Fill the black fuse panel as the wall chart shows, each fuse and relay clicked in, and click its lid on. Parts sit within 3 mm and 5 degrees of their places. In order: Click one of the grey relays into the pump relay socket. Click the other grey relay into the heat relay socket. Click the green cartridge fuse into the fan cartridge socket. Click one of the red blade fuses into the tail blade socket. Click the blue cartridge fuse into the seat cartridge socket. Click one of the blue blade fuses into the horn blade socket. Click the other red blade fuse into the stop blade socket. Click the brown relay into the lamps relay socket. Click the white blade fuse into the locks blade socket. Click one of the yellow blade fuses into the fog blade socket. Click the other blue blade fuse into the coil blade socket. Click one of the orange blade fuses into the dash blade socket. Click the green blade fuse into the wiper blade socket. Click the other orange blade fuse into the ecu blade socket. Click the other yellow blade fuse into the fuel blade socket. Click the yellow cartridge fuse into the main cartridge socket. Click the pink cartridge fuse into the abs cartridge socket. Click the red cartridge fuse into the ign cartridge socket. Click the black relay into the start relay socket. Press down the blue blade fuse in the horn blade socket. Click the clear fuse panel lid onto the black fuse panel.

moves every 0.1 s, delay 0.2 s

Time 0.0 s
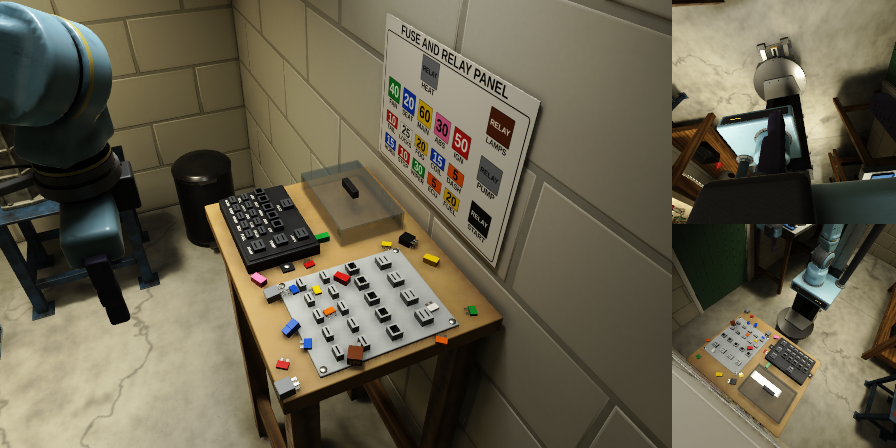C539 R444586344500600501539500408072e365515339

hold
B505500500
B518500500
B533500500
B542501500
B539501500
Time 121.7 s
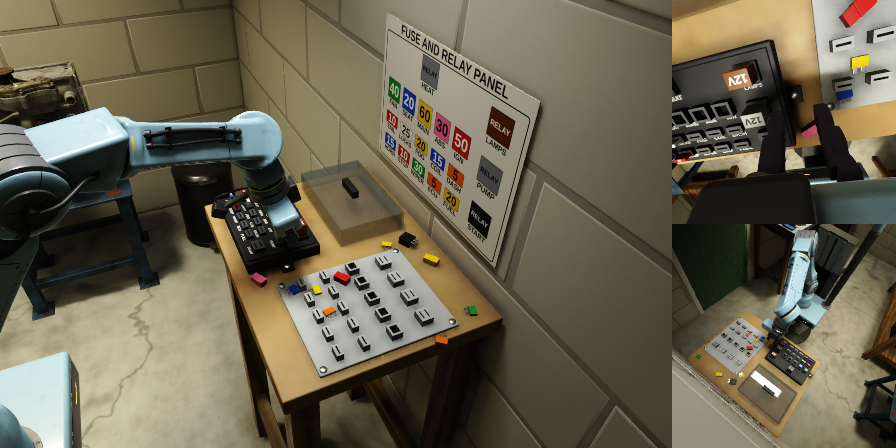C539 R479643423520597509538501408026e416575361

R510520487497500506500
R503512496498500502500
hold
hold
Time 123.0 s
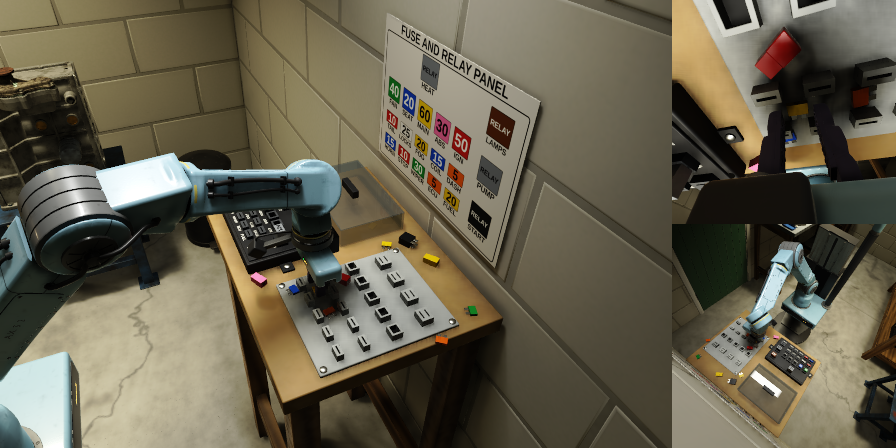C539 R491658407500600501539501408026e430585359

R501502498
R501501498500500500474
hold
hold
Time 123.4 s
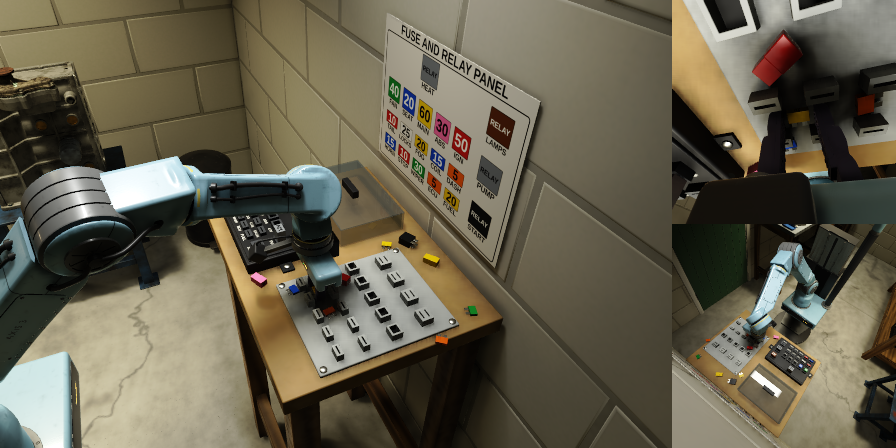C539 R491660407500600501539501408026e430585359

hold
hold
hold
hold
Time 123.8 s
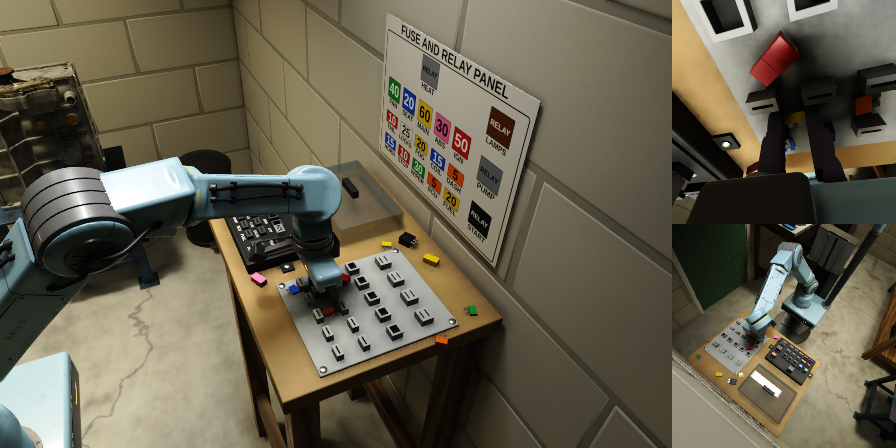C539 R491660407500600501539501408018e430585359

hold
R500494499
R499486498500498500500
R495481493500489500500
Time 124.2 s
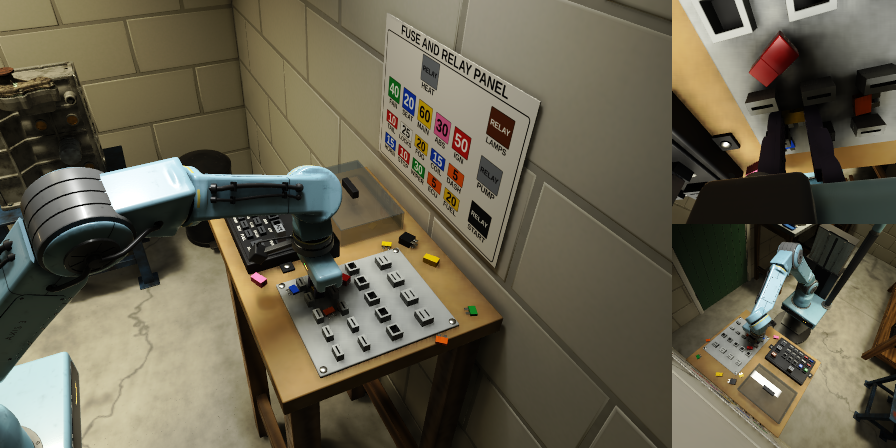C539 R491660407500600501539501408018e430585359

R490482486500479500500
R484486475500471500500e486484475
R479492468500466500500
R476499464500463500500
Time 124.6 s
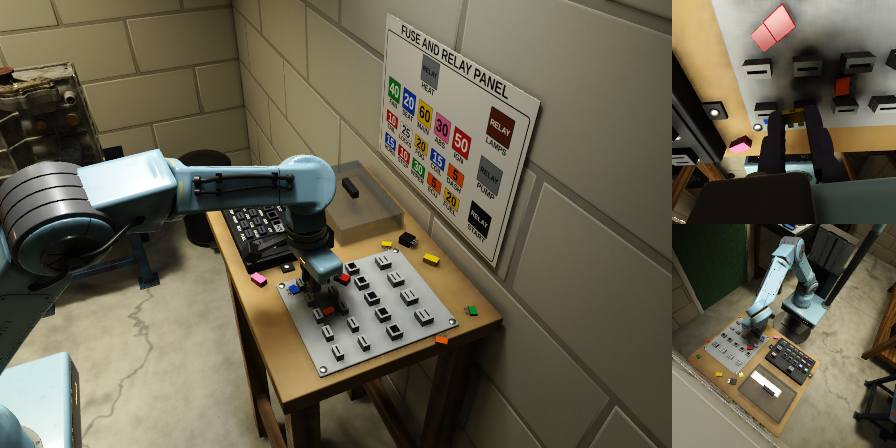C539 R488653402500600501558500418018e427582356

R476504466500463500500
R478510469500466501500
R482515474500469501500
R489517484500478500500
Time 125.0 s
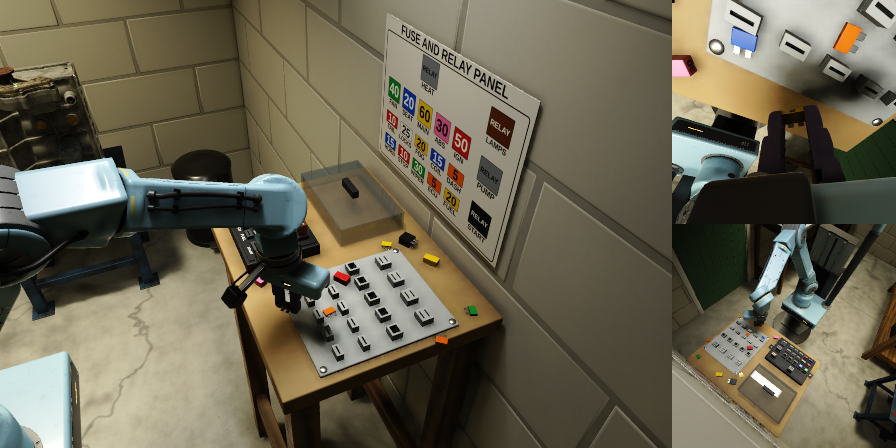C539 R479653389501600501589500454018e418574343

R494517492500488500500
R498513498500495500500
R500509499
R501505500
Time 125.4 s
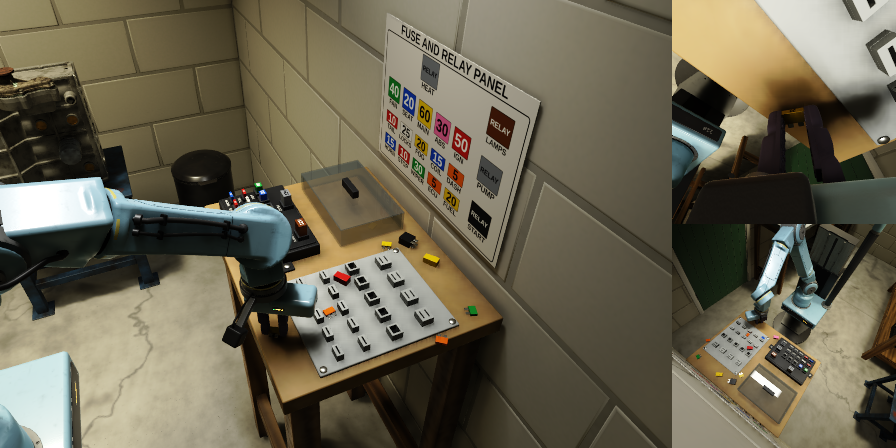C539 R474660381500600501599500487018e415573337

R500503500500500500510
R500502500500500500507
hold
hold
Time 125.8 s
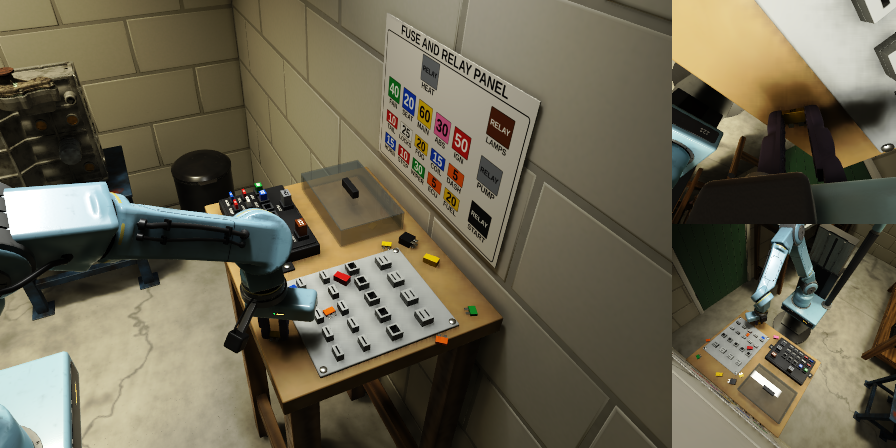C539 R474662381500600501599500488022e416573337

hold
hold
R498499500490500501500
R497497500480500502500
R497497501472499503500e512508535
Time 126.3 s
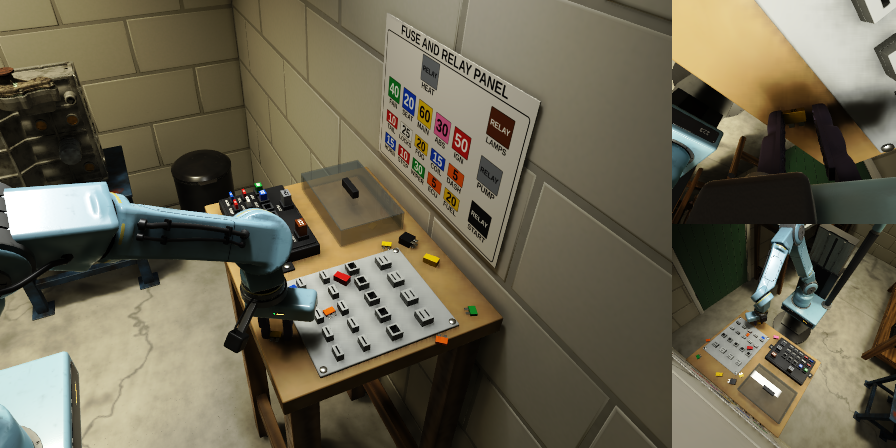C539 R474662381500600499599500487025e416573337

R499497499467499504500
R500498500465499504500
R500498500465499503500
R500498500469499503500
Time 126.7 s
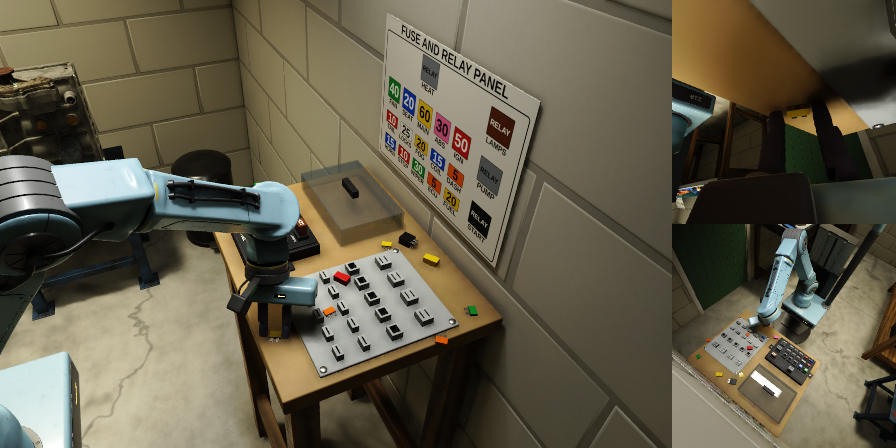C539 R473661381495591458599500489025e421577351

R500498501475500503500
R500500500485500501500
R500503500
R501502499
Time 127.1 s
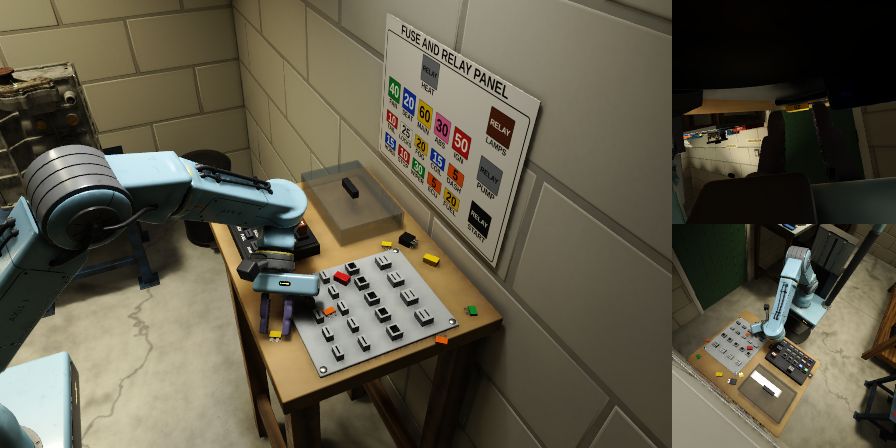C539 R473660381492566426599500489025e426584369

R502501500500500501475
hold
R502502500500500500500
hold
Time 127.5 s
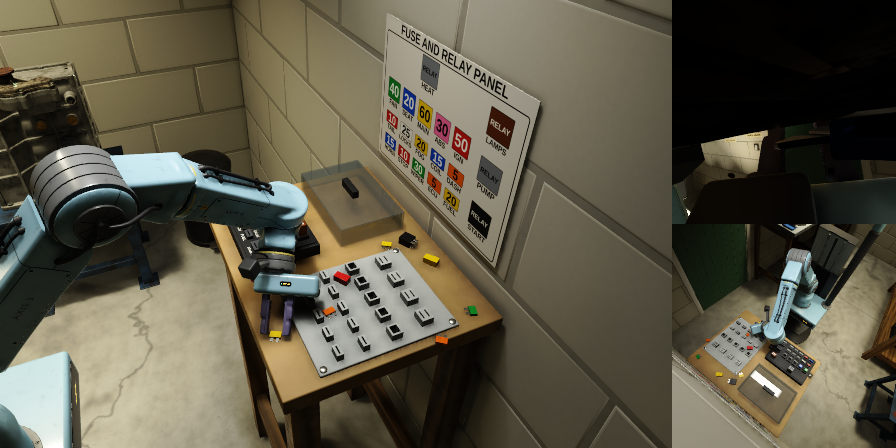C539 R474661381492565424599500489023e427586371

hold
hold
hold
hold
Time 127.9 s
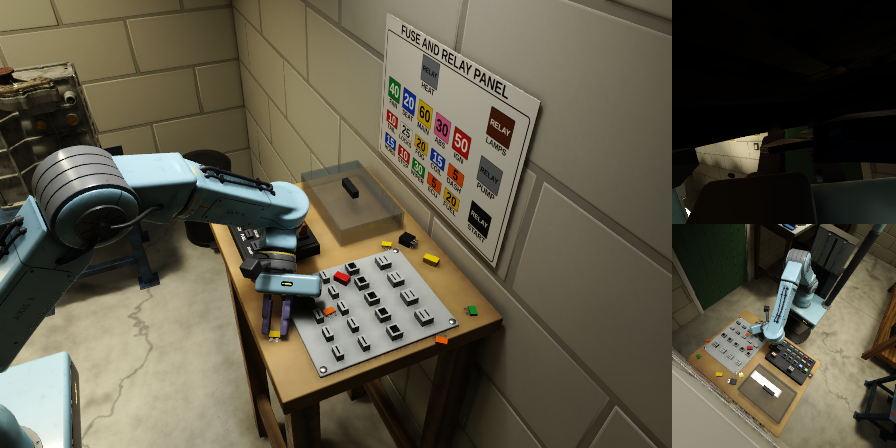C539 R474661381492565424599500489018e427586372

R499495500
R499488502502501499500
R497481510508505494500
R494480521515509489500
R491480534521513485500e486485485
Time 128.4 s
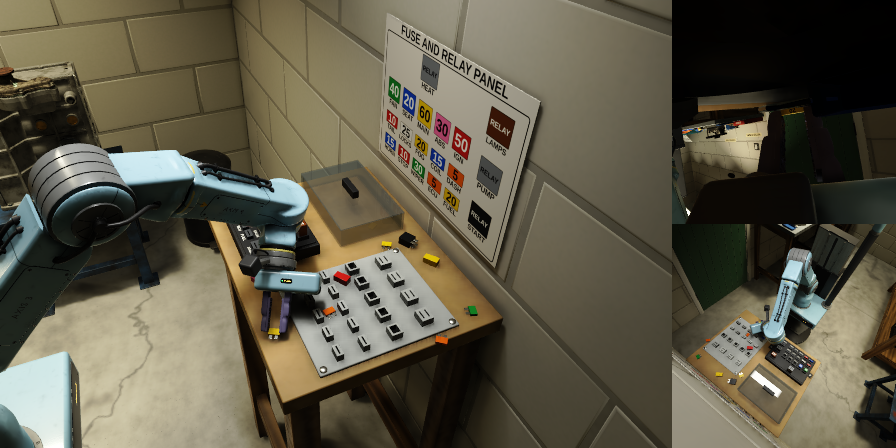C539 R474659381492565424599500489018e426585371

R489484545525515483500e486486486
R487488551526516482500e485486490
R486489555526517482500e484487494
R487492555525516482500e483488496
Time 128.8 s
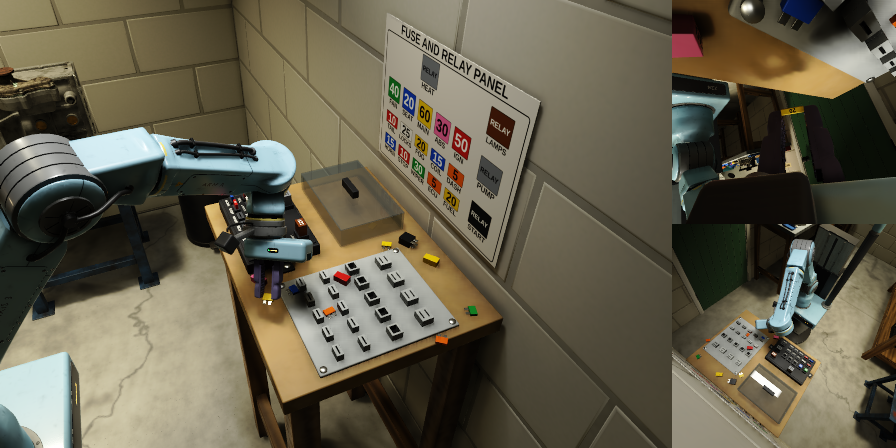C539 R471651392495582443595487473018e420579366

R487493556525516482500e483489498
R487493556526516482500
R488494555526515481500
R488496553525515481500e474489511
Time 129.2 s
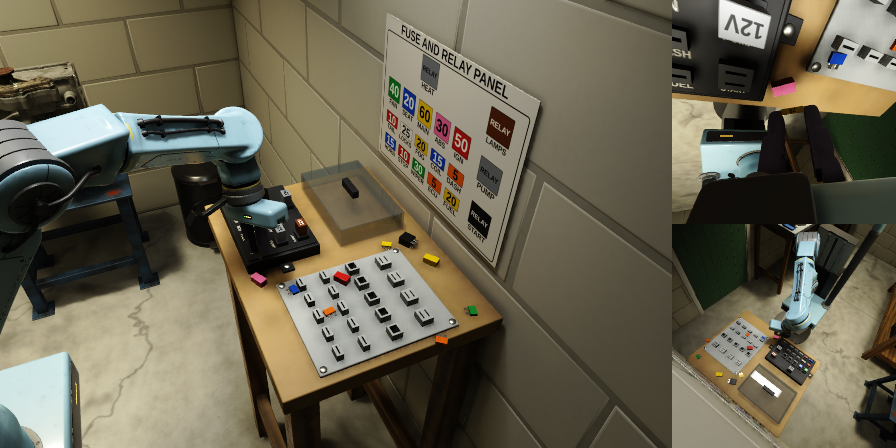C539 R465646418513597481578478441018e413573365

R489496550524515482500e469490519
R491497542522513484500e469492521
R493499533519511486500e473495518
R495500526516510488500e480497516
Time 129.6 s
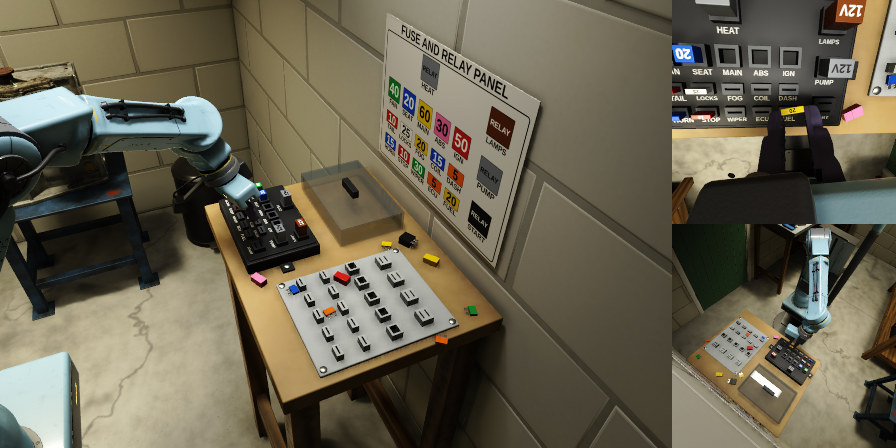C539 R460644441538592510556485418018e402569369

R497504519513508491500
R498508509509505494500
R499507503
hold
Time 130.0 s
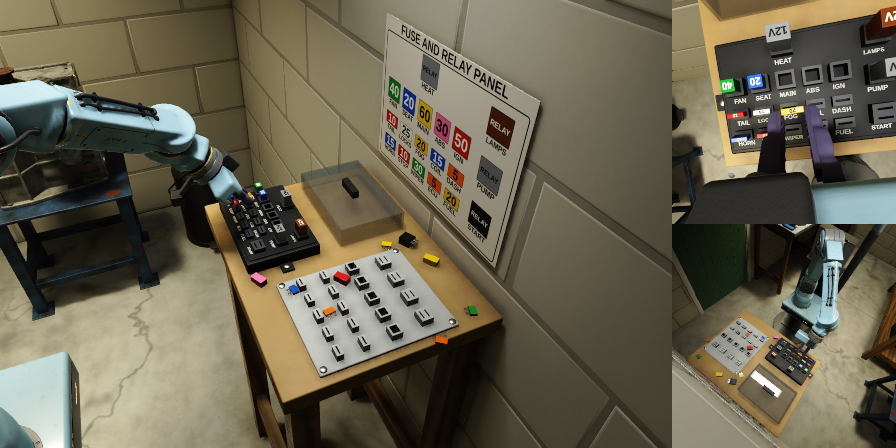C539 R457644452556579524542498409018e393568376

hold
hold
R500505500
R500508500
R500509500
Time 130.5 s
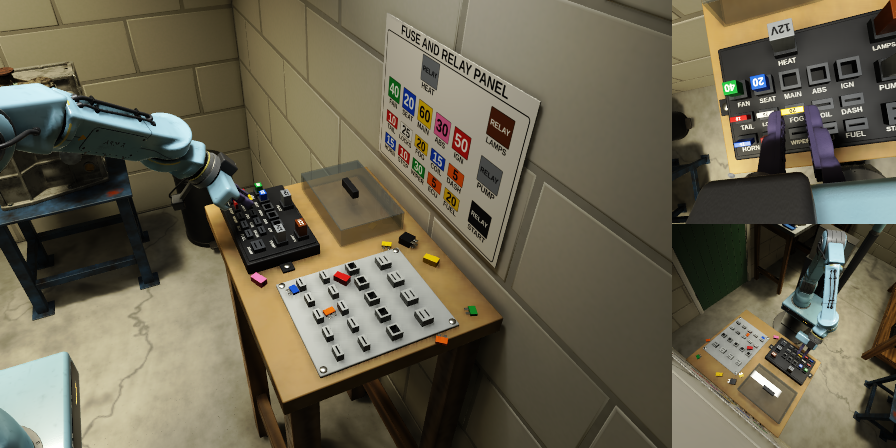C539 R457646453558577526540500408018e393568378

R500508500
R500507500
R500506500
R500505500
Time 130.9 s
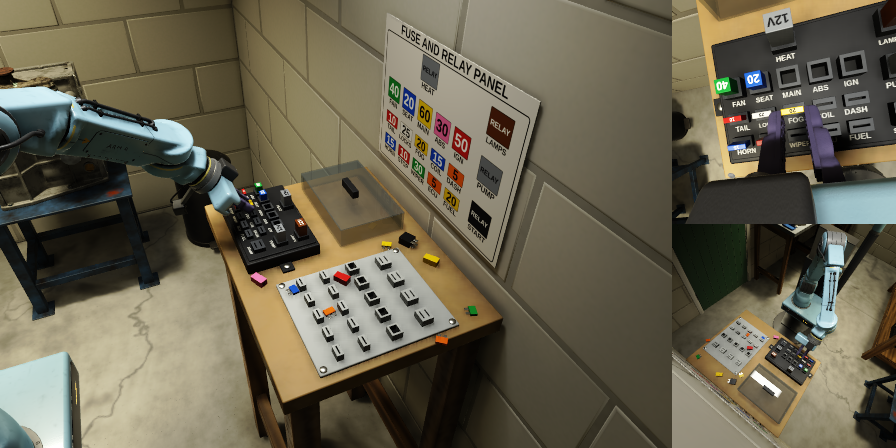C539 R457649453558577526540500408018e393568379

R500506500
R500506500
hold
hold
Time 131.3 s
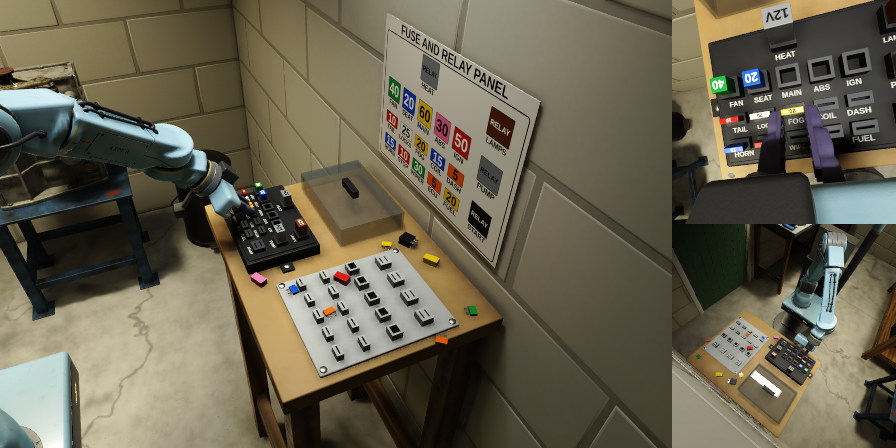C539 R457650453559577526540500408018e393569380

R500508500
R500511500
R500514500499500502500
R500516500499500503500
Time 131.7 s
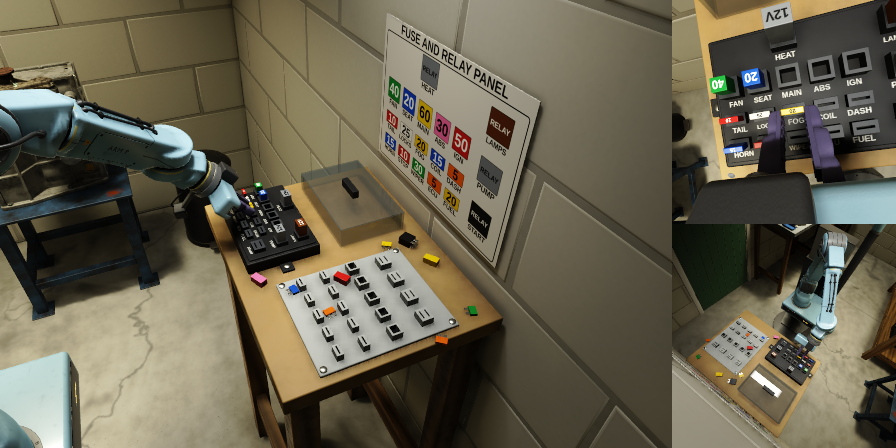C539 R457651453559576526540500408018e393569380

R500519500499500504500
R500521500
R500520500498501505500
R500517500
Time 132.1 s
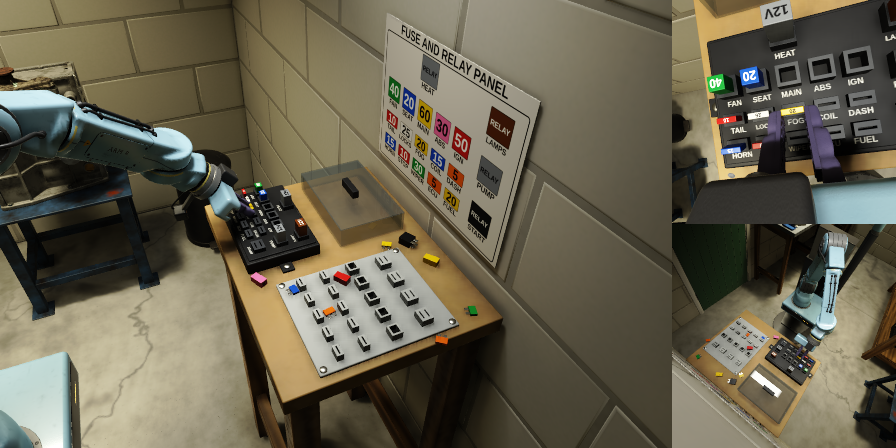C539 R457651453560576527540500408018e393569381

R500512500499500503500
R500508500
R500504500499500502500
R500501500
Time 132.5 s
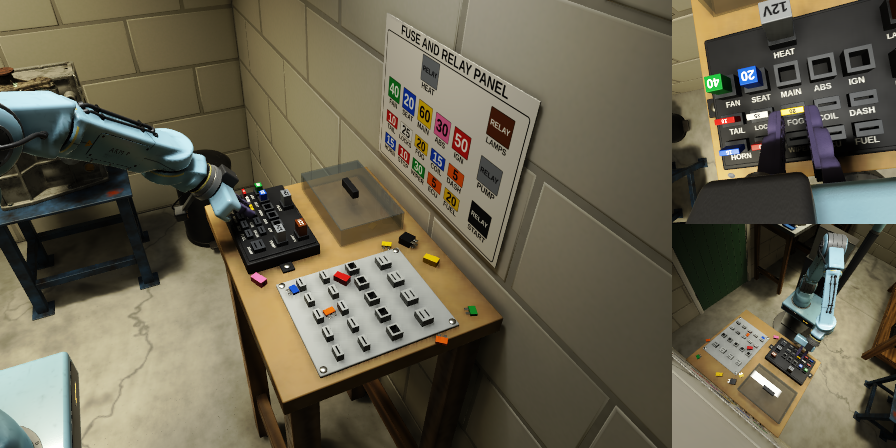C539 R457652453559576526540500408018e393569381

R500500500500500501500
hold
hold
R500501500499500502500
R500501500498500504500
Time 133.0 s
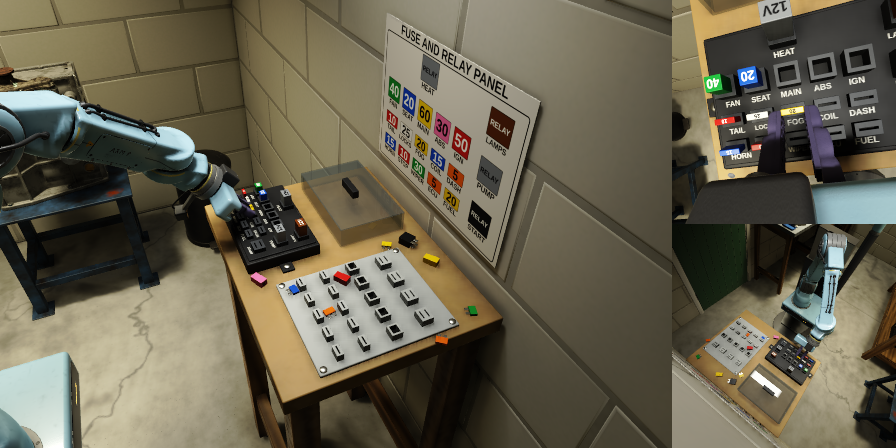C539 R457652453558577526540500408018e393569380

hold
R499501500
hold
hold
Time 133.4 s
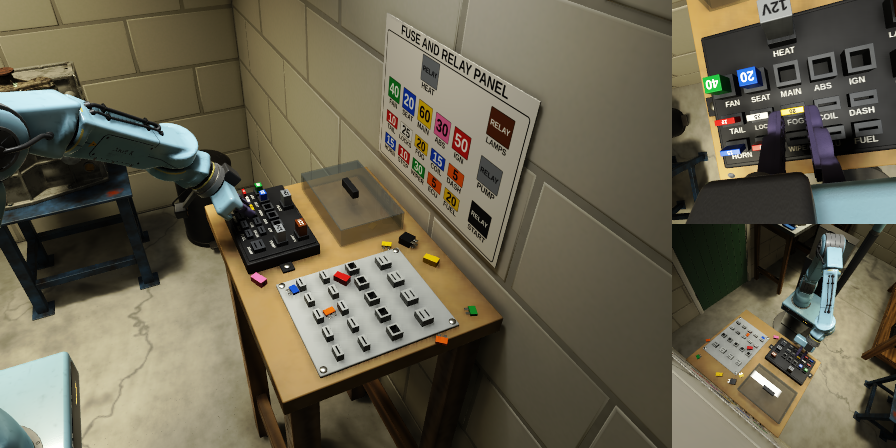C539 R457652453556579524540500408018e395569380

R500500500
hold
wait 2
R500500500500500500510
R500500500500500500505
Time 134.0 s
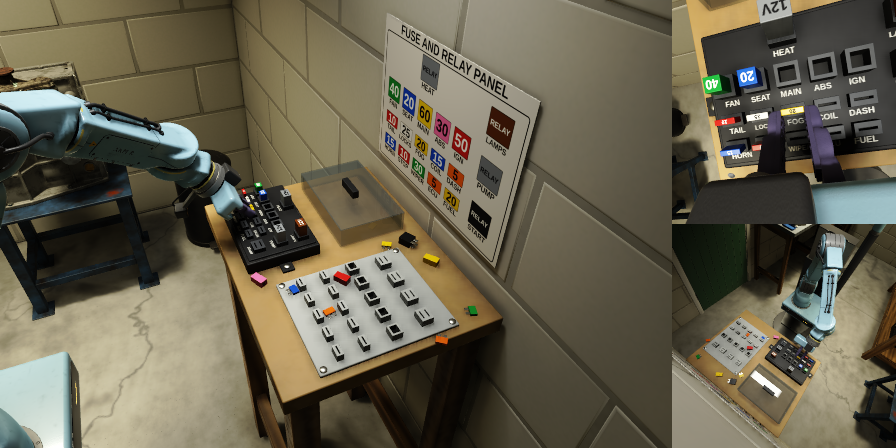C539 R457652453556580524540500408018e395569380

hold
hold
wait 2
R497492499
R494484498500502500500
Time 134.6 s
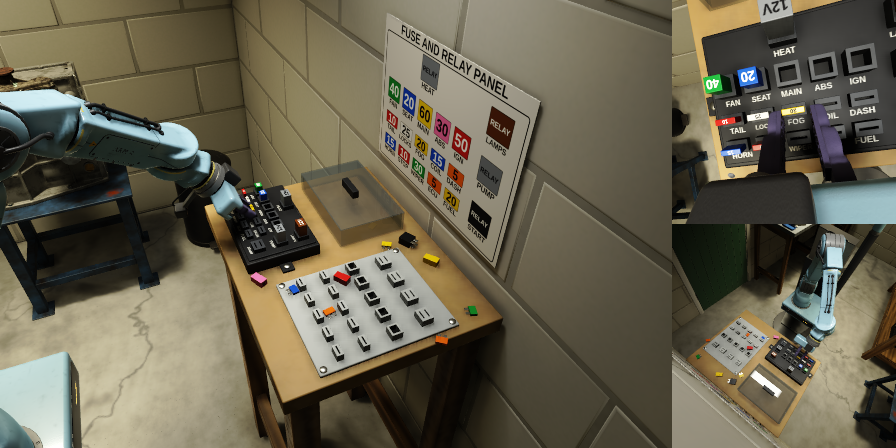C539 R457652453555580524540500408023e395569380

R497485494501512500500
R503493490502524501503
R509496483502534502500
R512496476503539502500
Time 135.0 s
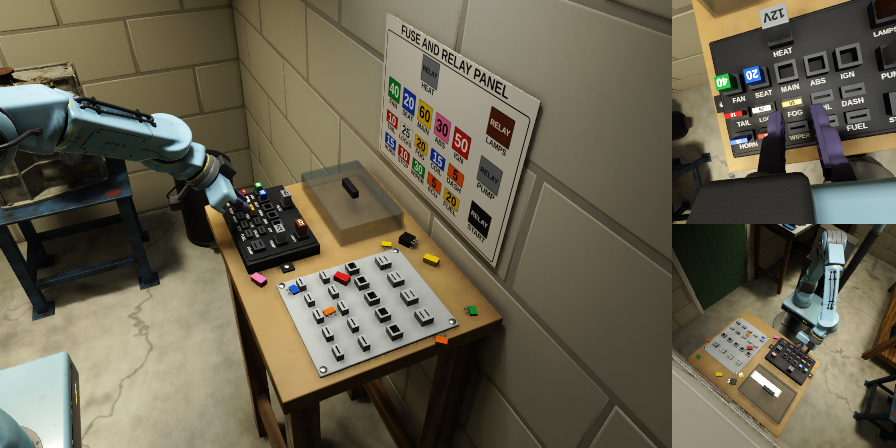C539 R456647452557579521533501406023e392568379

R514498472503541501500
R514499470503541501500
R515500470503541502500
R515500469503541502500
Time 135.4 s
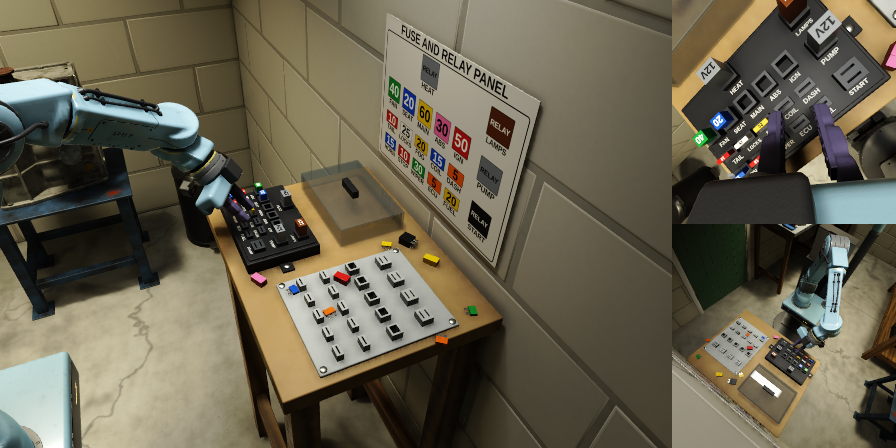C539 R460646444559581496487505401026e392570384

R514501470502540501500
R514501470502541501500
R514502470503541502500
R513502471503540502500e524514503
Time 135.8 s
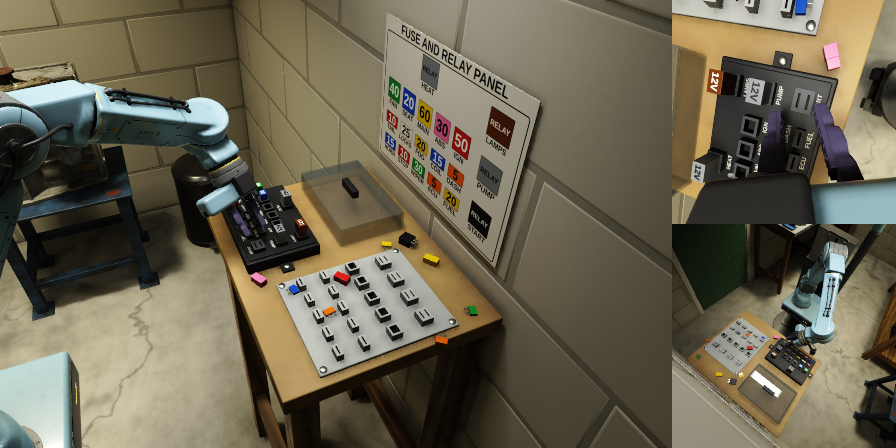C539 R467646429542583464427508433026e397574389

R513502471503540502500
R513503472503540502500
R513504473503540502500
R512504475503540502500
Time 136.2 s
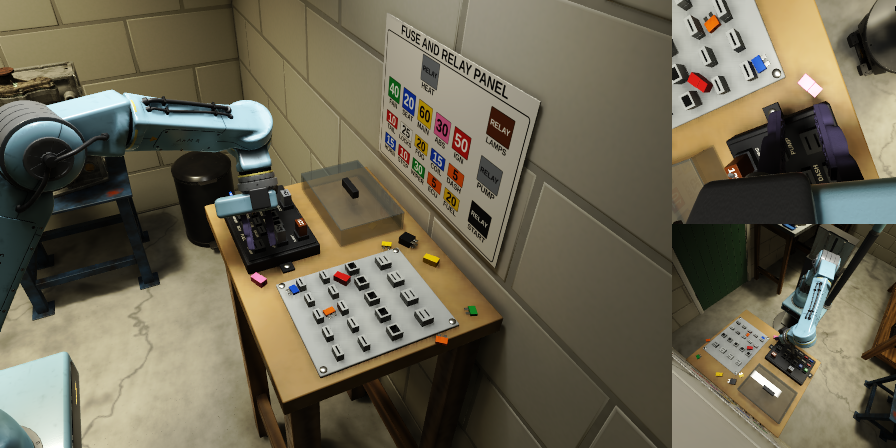C539 R472646417512586450401507488026e407581391

R512505476503540501500
R511505478502540501500
R510507482502538502500
R508508487503534502500
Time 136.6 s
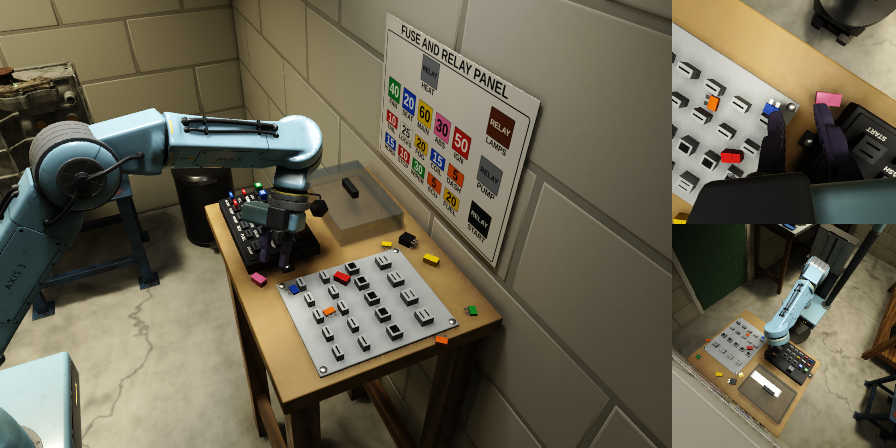C539 R477648407484588455408504540026e418587389

R505509492502524501500
R502509496501514500500
R500506500501506500500
R500502499
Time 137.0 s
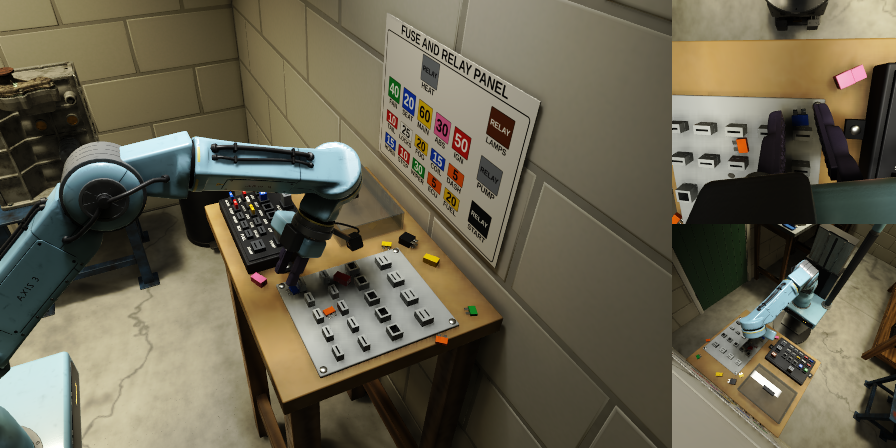C539 R481651400461588475445499583026e426592386

R500501500500500500500
hold
R500501501
R502507503
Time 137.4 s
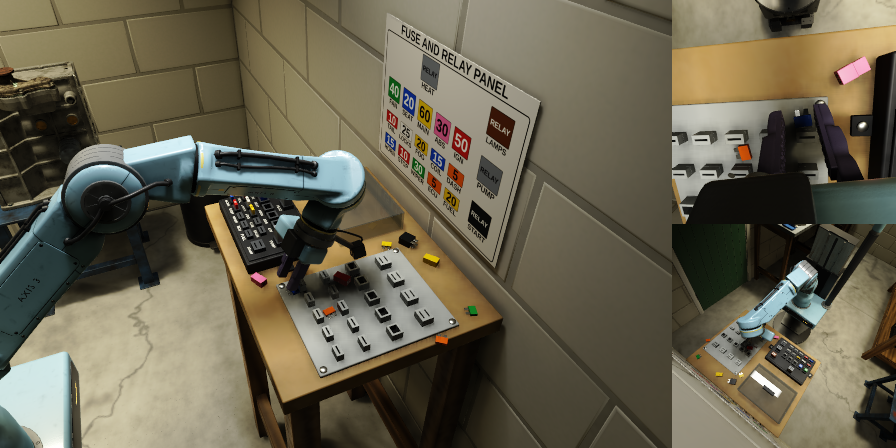C539 R481653399459588477449499586026e427592385

R504514505500499500500e506507501
R503515504
R501511501
R499509501
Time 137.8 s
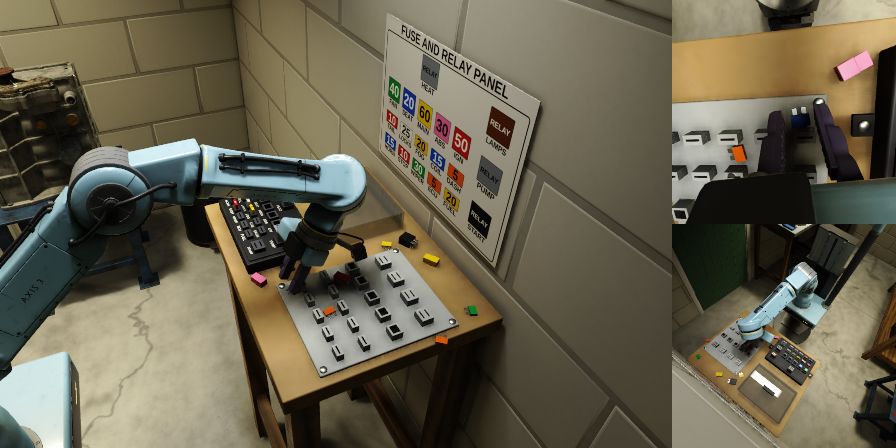C539 R482655400459588477449499586026e428594386

R500506501
R500502501
R499502502
R499502502500500500474
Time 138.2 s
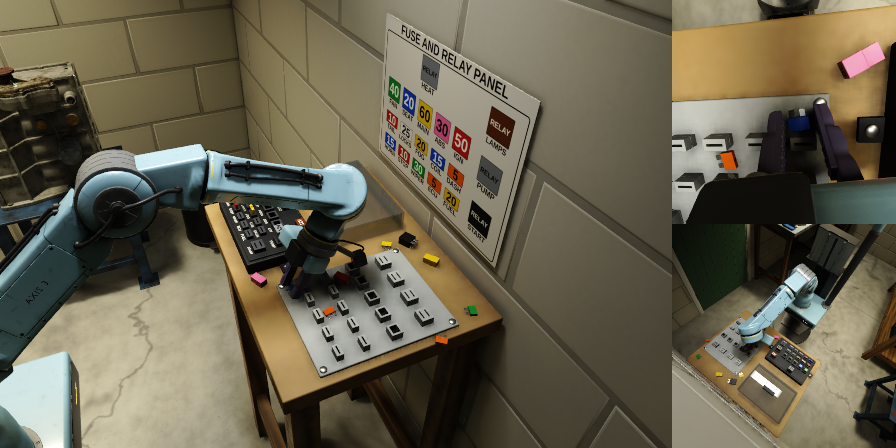C539 R482660401459588477449499586026e429595386

hold
hold
hold
hold
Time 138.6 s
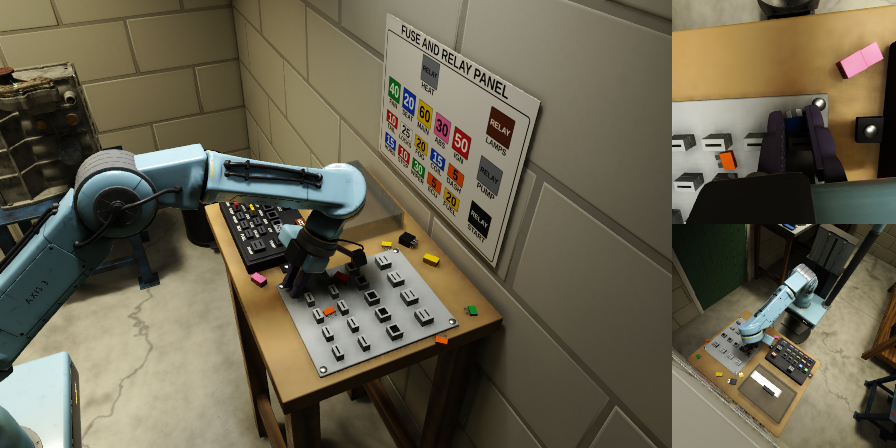C539 R482660401460588477449499586019e429595386

hold
R500501501
R500499501
R500496501
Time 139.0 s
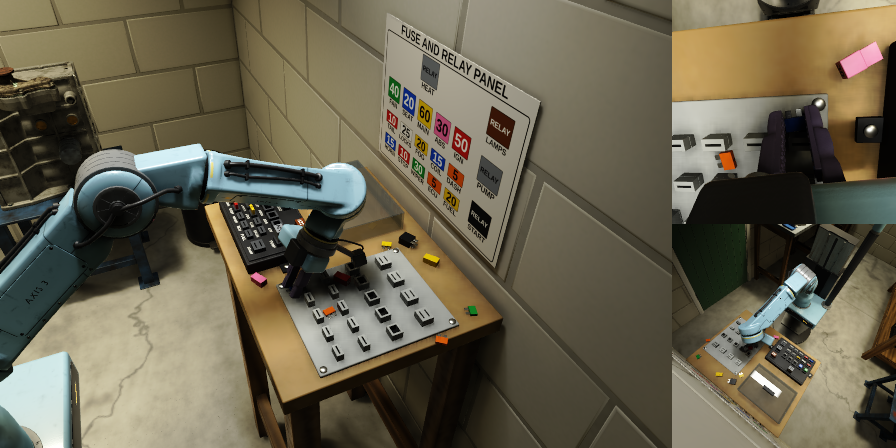C539 R482660401459588477449499586018e429595386

hold
hold
hold
R500492500
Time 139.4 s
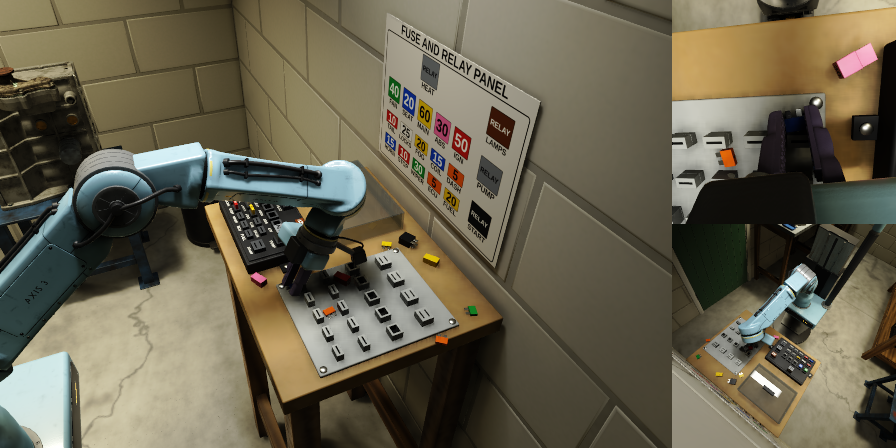C539 R482659402459588477449499586018e428595386

R499485498500498500500
R498485489500487500500
R497490479500475500500
R494495469500465500500
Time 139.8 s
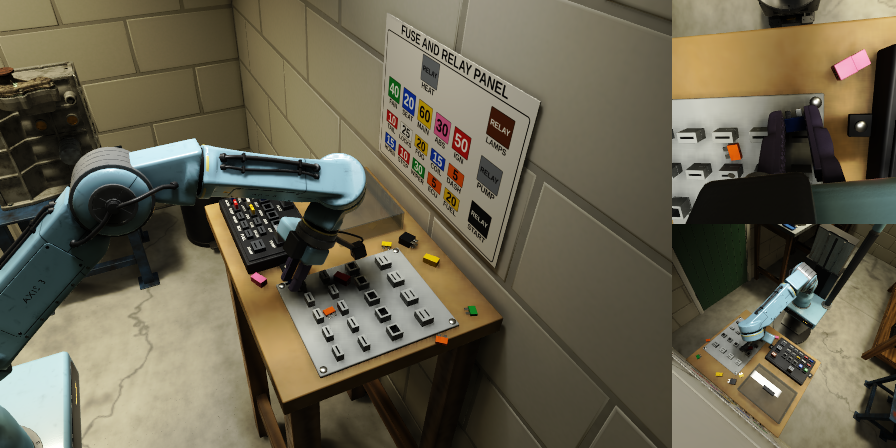C539 R482655401460588477448499585018e428594386

R493500462500460500500
R494506462500461500500
R495511467500465500500
R497514478500474500500
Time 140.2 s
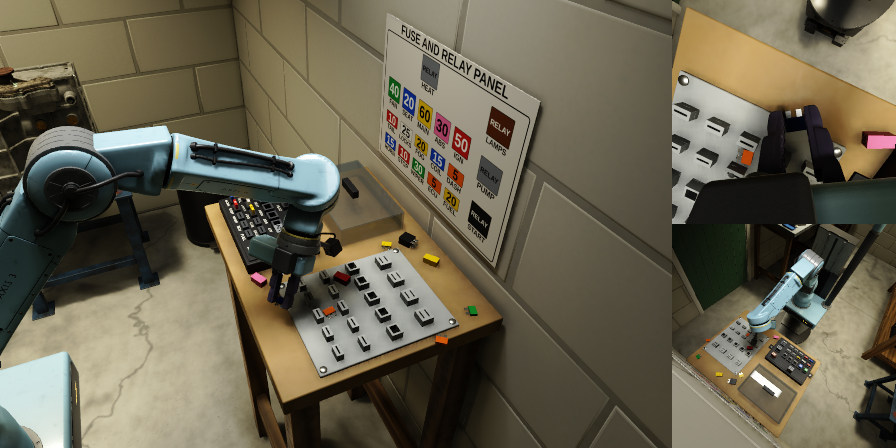C539 R479654387479589459411499545018e420584381

R498515490500485500500
R500513497499494500500
R500509499e503501498
R500505500
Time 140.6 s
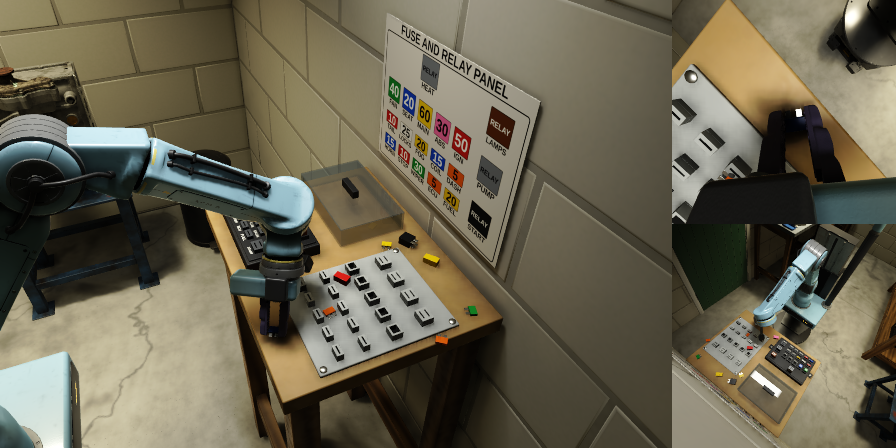C539 R478660379493589454401499513018e414577376

R501503500501500500510
R500502500500500500507
R500502500500500500500
hold
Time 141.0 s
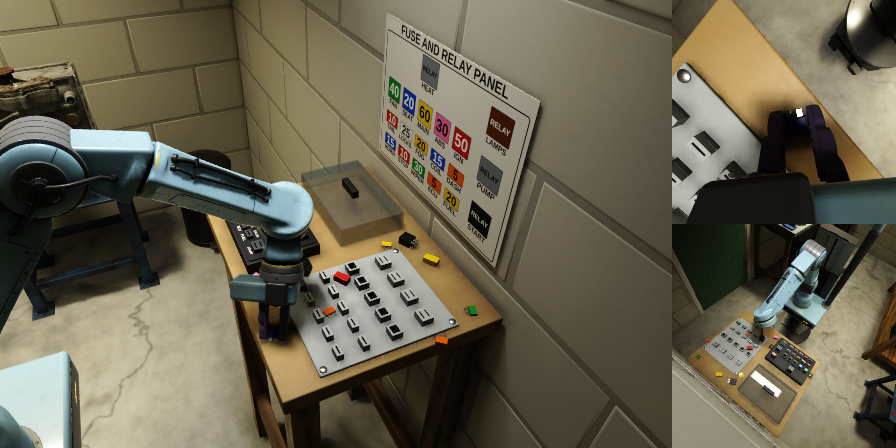C539 R478661379494589454401499513024e415578376

hold
hold
R502498500
R503493500500499501500
R502491500501491508500
